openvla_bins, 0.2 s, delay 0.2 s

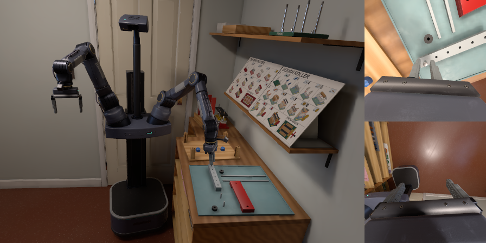R -598 -58 1187, -6 93 37, -96 5 -29, 110. L 179 238 1349, 10 95 31, -39 32 -86, 25. Base. Camera 772, 7 -93 -37

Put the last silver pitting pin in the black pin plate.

128 128 128 128 128 128 255 128 128 128 128 128 128 18 128 128 128
